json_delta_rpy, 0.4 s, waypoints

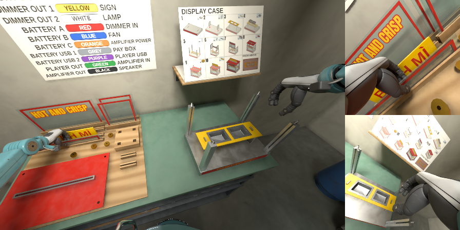R 439 -361 371, 0 0 -100, 100 0 0, 36, tips 15 21 124, 21 72 125, 4 72 126. L 504 592 57, 20 5 -98, -95 -24 -20, 14, tips 15 -32 124, 21 -62 125, 4 -61 125. Base. Head 0 45. Camera 119 0 647, 71 0 -70, 0 -100 0

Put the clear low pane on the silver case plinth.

{"right": {"thumb": {"thumb_x": 0.1, "thumb_y": -0.2, "thumb_z": 0.0}, "index": {"index_x": 0.0, "index_y": -0.7, "index_z": 0.0}, "middle": {"middle_x": 0.0, "middle_y": 0.1, "middle_z": 0.0}}, "left": {"position": {"x": 0.1, "y": 0.0, "z": -0.3}, "rotation": {"roll": 0.0, "pitch": 0.1, "yaw": 0.0}, "grip": 0.00, "thumb": {"thumb_x": 0.1, "thumb_y": -7.4, "thumb_z": 0.0}, "index": {"index_x": 0.0, "index_y": 8.4, "index_z": 0.1}, "middle": {"middle_x": 0.0, "middle_y": 7.8, "middle_z": 0.1}}, "head": {"pan": 0.1, "tilt": 0.0}}
